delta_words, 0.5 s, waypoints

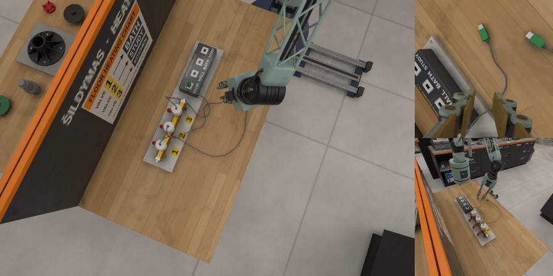R 67 996 346, -30 91 30, 28 39 -88, 32. Camera 1119, 0 99 15, 100 0 0

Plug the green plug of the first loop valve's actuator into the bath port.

R right 46 down 18 near 13 tipaway 12 ccw 19 tipright 24
